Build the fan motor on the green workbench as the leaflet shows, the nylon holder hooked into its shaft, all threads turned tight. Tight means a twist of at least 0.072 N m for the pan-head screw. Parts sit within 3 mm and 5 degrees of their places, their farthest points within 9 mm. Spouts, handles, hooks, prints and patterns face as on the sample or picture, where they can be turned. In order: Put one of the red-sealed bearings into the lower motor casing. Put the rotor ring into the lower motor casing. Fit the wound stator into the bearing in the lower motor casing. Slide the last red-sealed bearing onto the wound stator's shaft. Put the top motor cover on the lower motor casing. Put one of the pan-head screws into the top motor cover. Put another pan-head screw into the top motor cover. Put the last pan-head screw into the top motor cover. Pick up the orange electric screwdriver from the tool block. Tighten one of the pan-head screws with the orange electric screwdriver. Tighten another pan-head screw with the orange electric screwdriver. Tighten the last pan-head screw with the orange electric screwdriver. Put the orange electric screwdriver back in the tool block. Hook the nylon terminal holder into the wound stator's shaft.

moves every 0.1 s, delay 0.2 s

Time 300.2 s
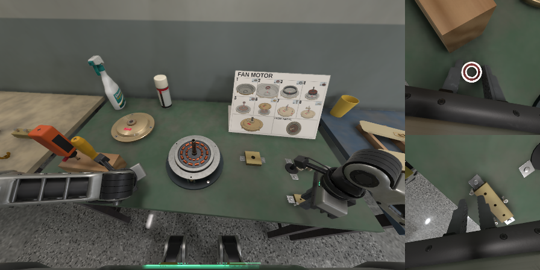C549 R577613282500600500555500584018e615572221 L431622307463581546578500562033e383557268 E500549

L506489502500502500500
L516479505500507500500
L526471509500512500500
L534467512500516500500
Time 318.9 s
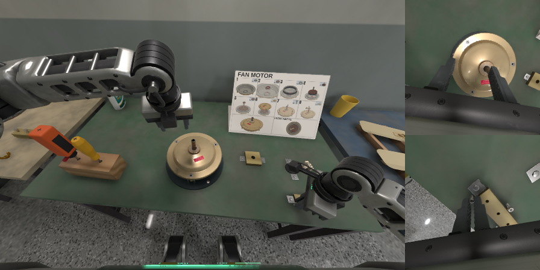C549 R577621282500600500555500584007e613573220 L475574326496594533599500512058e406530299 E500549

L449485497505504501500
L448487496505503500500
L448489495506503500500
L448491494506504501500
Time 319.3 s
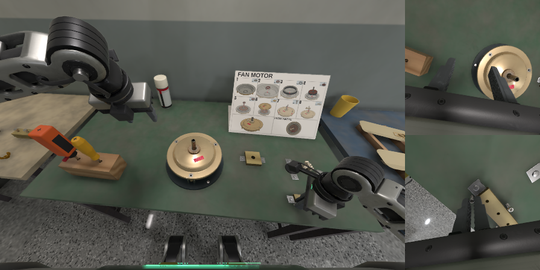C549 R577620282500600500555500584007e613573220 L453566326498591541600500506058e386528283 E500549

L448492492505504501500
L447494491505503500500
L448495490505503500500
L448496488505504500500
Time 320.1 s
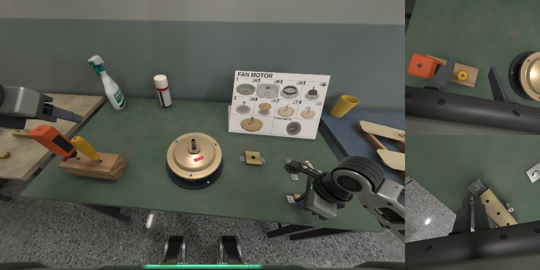C549 R577620282500600500555500584007e613573220 L407560318504583555600499494058e369528227 E500549

L466506482504503500500
L478505487502502501500
L490503494501501501500
hold
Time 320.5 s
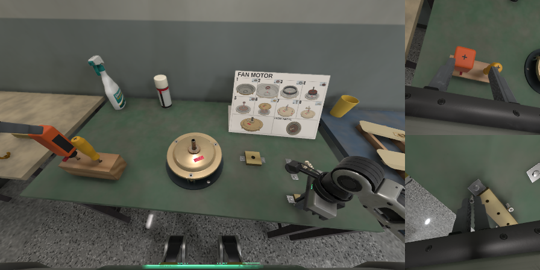C549 R577620282500600500555500584007e613573220 L390562311506579561600499490058e375530206 E500549

L500500500
hold
R500500500
R500497500
R499492500
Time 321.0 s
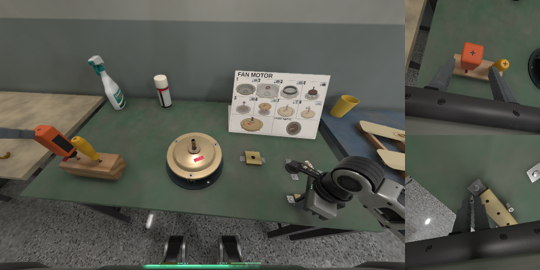C549 R577620282500600500555500584007e613573220 L386563308507578562599500489058e376530203 E500549

R497485503500499500500
R494481506500497500500
R484479514500492500500
R473480521500487500500e500506549
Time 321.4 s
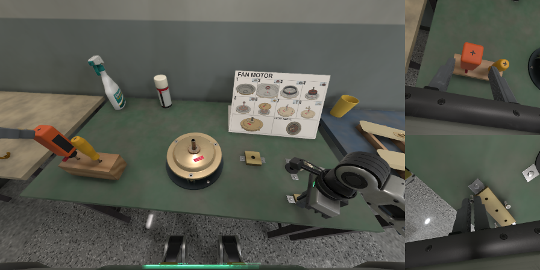C549 R577617282500600500554500584007e614573222 L386563308507578562599500489058e376530203 E500549

R468482527500484500500e493509557
R465483529500484500500e488506560
R462484531500483501500e486500561
R462486532500482501500e484493560
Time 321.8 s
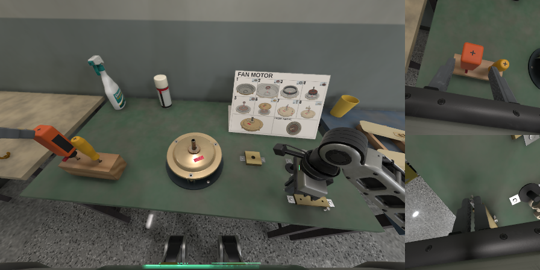C549 R567608290500600500539500592007e613576240 L386563308507578562599500489058e376530203 E500549

R461488532501482501500e481489557
R461489532501483501500e479484553
R461490532500483501500e478480550
R461492532500482500500e476477546
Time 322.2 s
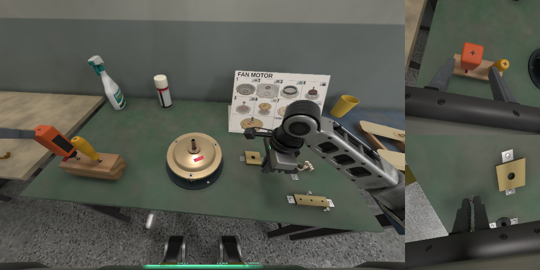C549 R548602306500600500510500599007e606574267 L386563308507578562599500489058e376530203 E500549

R460494532501482500500e474474542
R460495532501482501500e473471538
R461497533501482501500e470474534
R462499532501483501500e465484527
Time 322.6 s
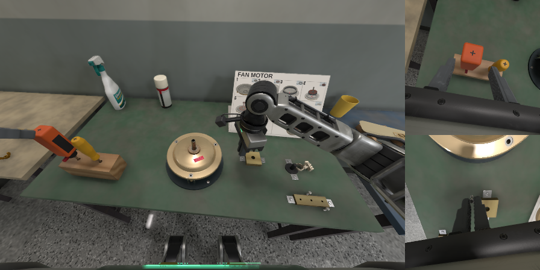C549 R531599320501600499483501599007e595564287 L386563308507578562599500489058e376530203 E500549

R467501527500486501500e467492519
R475501520500489501500
R486501511501494500500
R495502504501498500500
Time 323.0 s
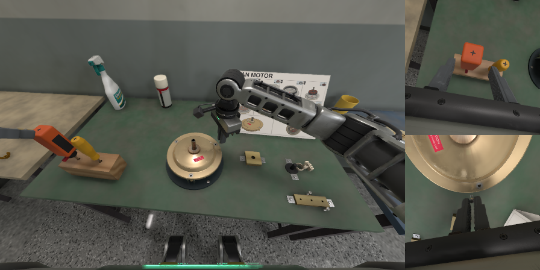C549 R516599332500600499461501592007e580556300 L386563308507578562599500489058e376530203 E500549

hold
hold
hold
R500502500
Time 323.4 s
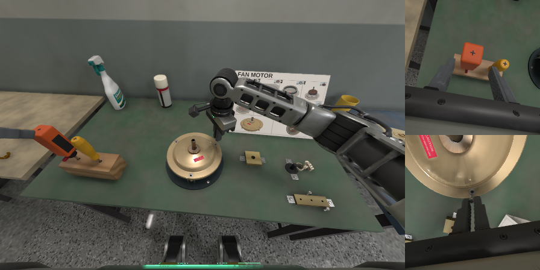C549 R513599334500600500458500591007e576555301 L386563308507578562599500489058e376530203 E500549

R501505500
R501509500500500501500
R501512501
R501512501
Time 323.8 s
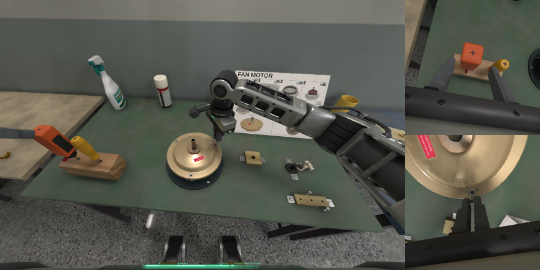C549 R514601334500600500458500591007e576556301 L386563308507578562599500489058e376530203 E500549

R500509500
R500505500
R500503500
hold
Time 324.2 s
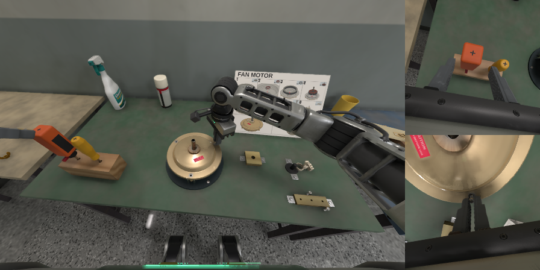C549 R514605334499600500458500591007e577558300 L386563308507578562599500489058e376530203 E500549

hold
hold
R500502500
R500504500
R500505500
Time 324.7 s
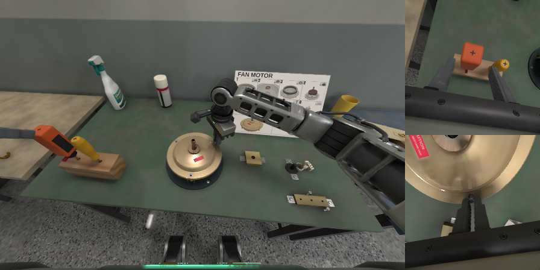C549 R514606334499600500458499591007e577559300 L386563308507578562599500489058e376530203 E500549

R500504500500500500511
R500503500
R500501500
hold
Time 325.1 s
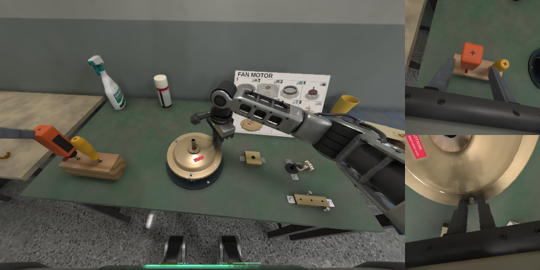C549 R514607334499600500458500591018e577559300 L386563308507578562599500489058e376530203 E500549

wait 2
R503495498500501500500
R509491495500502500500
R522489488500505500500
R535491480500508500500
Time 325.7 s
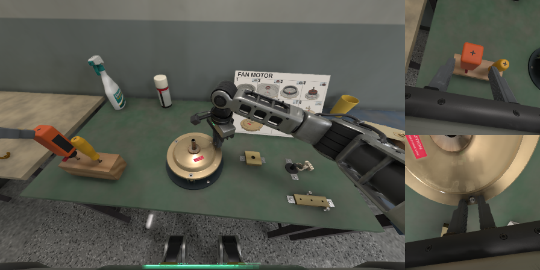C549 R514607334499600500458500591018e577559299 L386563308507578562599500489058e376530203 E500549

R544494475500509500500
R547497474500510500500e545496472
R547500473500511500500e545493468 Le500503501
R547502473499511500500
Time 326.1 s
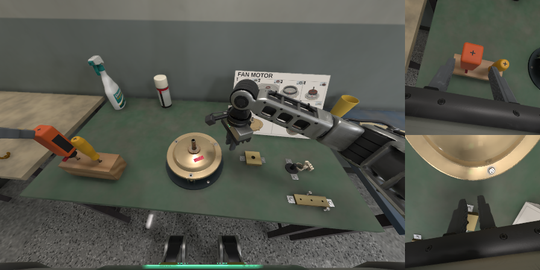C549 R528603326499600501468499595018e591559293 L386563308507578562599500489058e376530203 E500549

R548504473499510499500
R548506474499510499500
R547507474499511500500
R547508473500511500500
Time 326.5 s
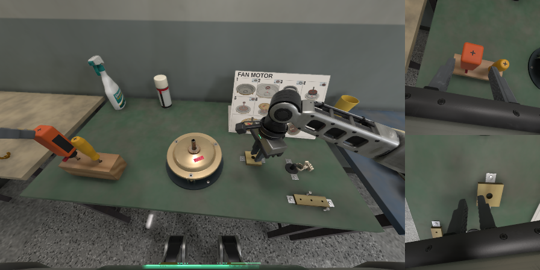C549 R549604315500600501483499599018e610556277 L386563308507578562599500489058e376531203 E500549

R547510473500510500500
R547511474499510500500
R546512475499510500500
R543513476500510499500
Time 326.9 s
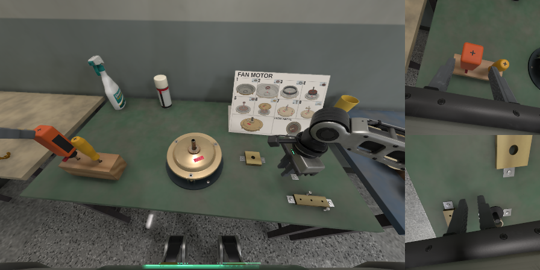C549 R569607303499600501500499600018e624546256 L386563308507578562599500489058e376531203 E500549

R534511481500508499500
R523507487500505500500
R512503494
R504501498500501500500
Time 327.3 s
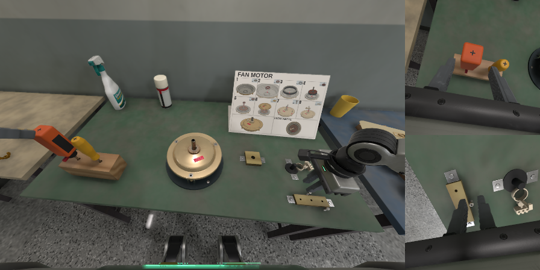C549 R587612293500600500514500599018e629532240 L386563308507578562599500489058e376531203 E500549

hold
hold
R500505500
R500510500
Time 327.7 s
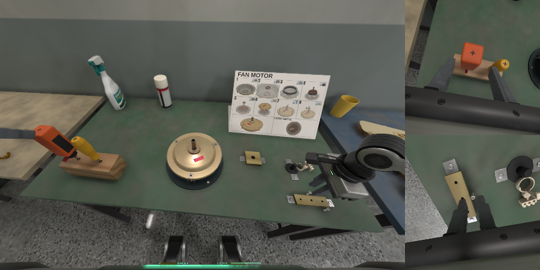C549 R590613291500600500516500599018e629529237 L386563308507578562599500489058e376531203 E500549

R500515500499500500500
R500517500
R500514500
R500508500
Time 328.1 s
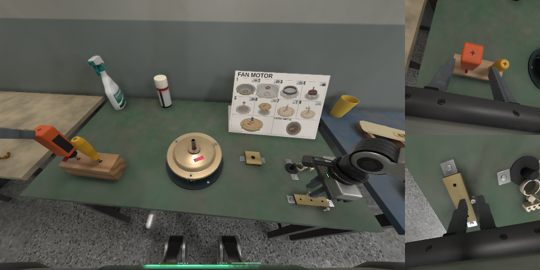C549 R590618291500600499516501599018e629531239 L386563308507578562599500489058e376531203 E500549

R500503500
hold
hold
R500500500500499499481
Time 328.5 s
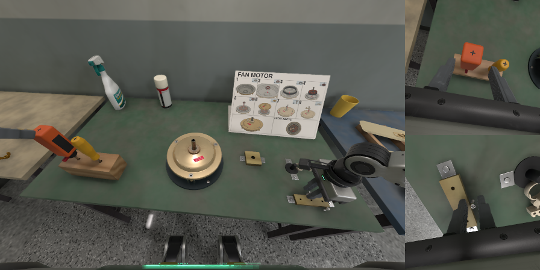C549 R591621291500600499516501599018e629533240 L386563308507578562599500489058e376531203 E500549

hold
R500500500500500500500
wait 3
R500495500
R499490500
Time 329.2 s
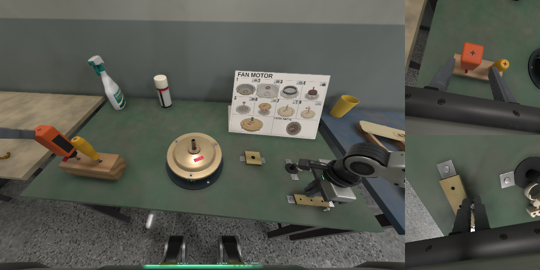C549 R591621291500600499515500599007e629534240 L386563308507578562599500489058e376531203 E500549

R495484501500498500500
R489480501500495500500
R477480502500490500500
R464483503500485500500
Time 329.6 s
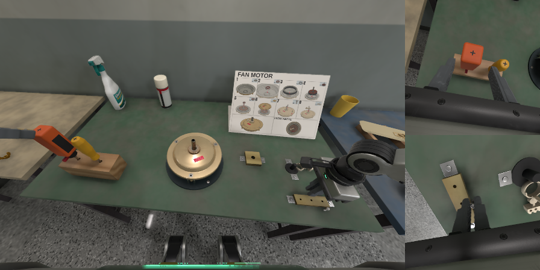C549 R590617291500600499514500599007e629532239 L386563308507578562599500489058e376531203 E500549

R457485504500482500500
R455486505500481500500e492527532
R454488504500481500500
R454489504500481500500
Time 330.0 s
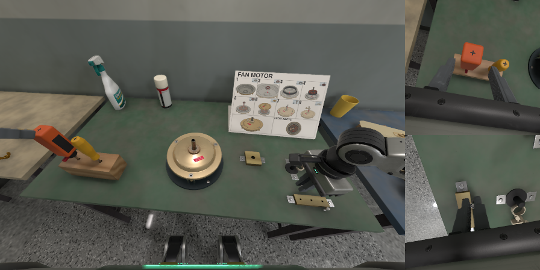C549 R576609292501600500494500600007e628539245 L386563308507578562599500489058e376531203 E500549

R453490504500481500500
R453491504500481500500
R453492504500481500500
R453493505500481500500
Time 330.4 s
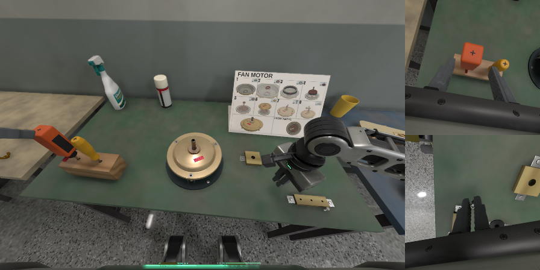C549 R555604294501600500465500594007e620551263 L386563308507578562599500489058e376531203 E500549

R452494505500481501500e461507543
R452494504500481501500e460496542
R453495504500481500500e459489540
R453496504500481500500e456492534
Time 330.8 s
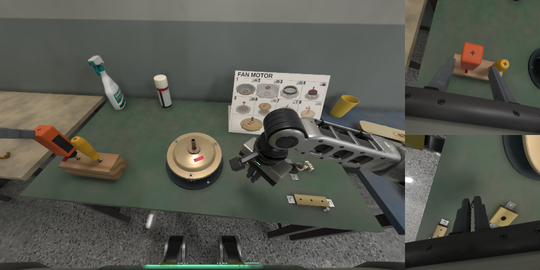C549 R535601296501600500440500580007e604559282 L386563308507578562599500489058e376531203 E500549

R452497504500481500500e455488531
R452499504500481500500e455485527
R453500504500481501500
R454501504500481501500
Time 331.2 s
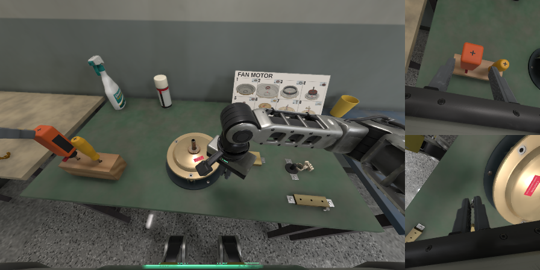C549 R514599298501600500419501559007e584555298 L386563308507578562599500489058e376531203 E500549

R460501504500484500500
R468500503500488500500
R482501501500493501500
R494502500500497501500
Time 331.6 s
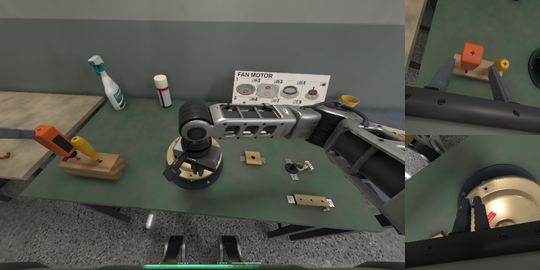C549 R494600300502600500406501535007e565552305 L386563308507578562599500489058e376531203 E500549

R499501500
hold
hold
hold
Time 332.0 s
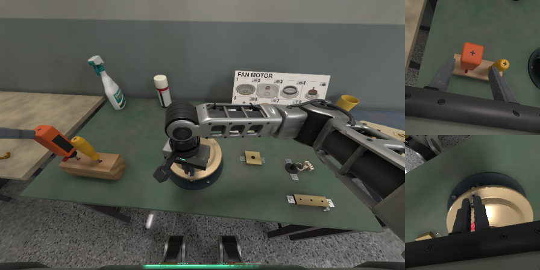C549 R490600300501600500404501528007e561552306 L386563308507578562599500489058e376531203 E500549

R500502500500500499500
R500505501
R500509501500500498500
R500511500
R499510500501500499500
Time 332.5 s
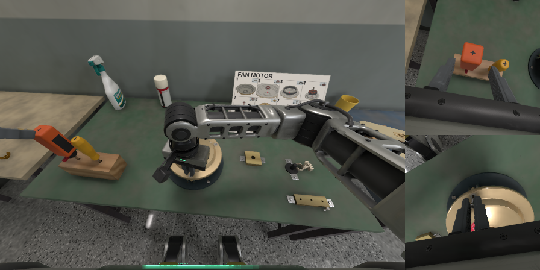C549 R490601300502600500404502528007e560553306 L386563308507578562599500489058e376531203 E500549

R499508500
R500506500
hold
hold
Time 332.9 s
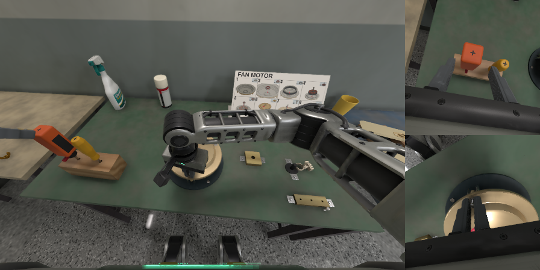C549 R489606300503600501404503529007e559554305 L386563308507578562599500489058e376531203 E500549

R500500500
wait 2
R500502500
R500504500
R500505500
R500504500499500500511
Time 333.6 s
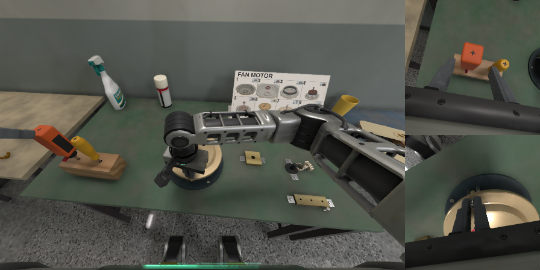C549 R489606301503600501404503529007e559555305 L386563308507578562599500489058e376531203 E500549

R500503500
R500501500
hold
hold
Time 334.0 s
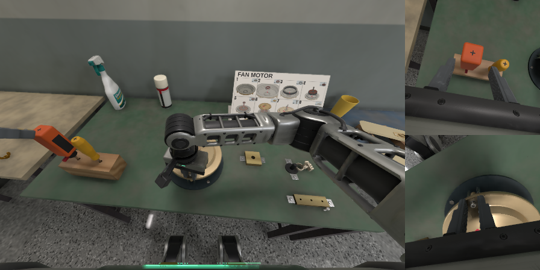C549 R489608300503600500404503528018e559556305 L386563308507578562599500489058e376531203 E500549

hold
R500494501
R502486502500498500500
R508475506500493500500
R516468509500488500500
R527470509500484500500e526477503
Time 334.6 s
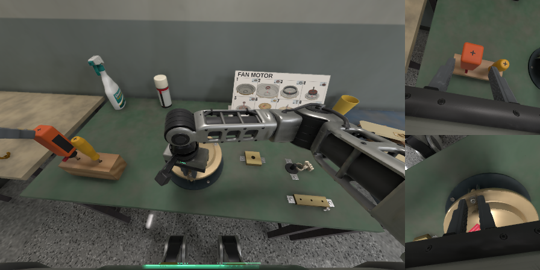C549 R490604301503600500403503526018e560554305 L386563308507578562599500489058e376531203 E500549

R537477507500482500500
R544486504500482500500
R548493500500482500500
R550500496500482500500
